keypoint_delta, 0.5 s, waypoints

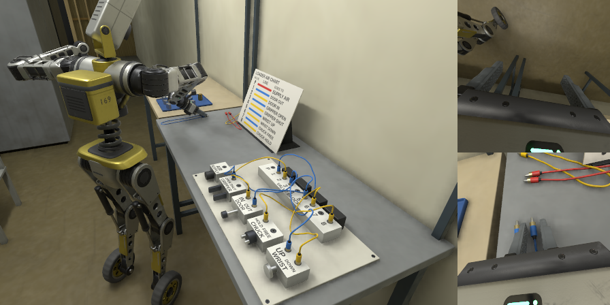R -146 588 1515, 72 59 37, 46 -1 -89, 24. L -750 424 1480, 0 100 0, -38 0 93, 110. Base. Camera 1491, 0 49 87, 100 0 0

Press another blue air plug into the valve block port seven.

R500506500500499500500499500 L500500500 B500500500
